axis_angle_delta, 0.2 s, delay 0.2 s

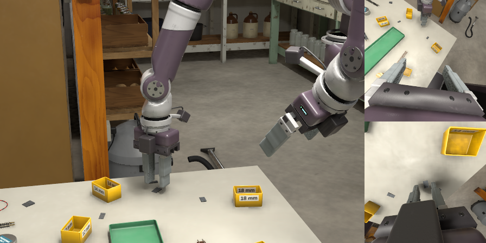R 482 -285 31, 1 1 -100, 64 -77 0, 32. L 326 38 228, 19 -62 -76, -93 -35 5, 94. Base. Camera 772 844 572, -28 -90 -33, -95 30 -1

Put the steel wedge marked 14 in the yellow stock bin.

right position: 0.0 0.0 -1.0; rotation: -0.43 -0.88 0.21 0.1
left position: 0.0 0.0 0.0
base: 0.0 0.0 0.0
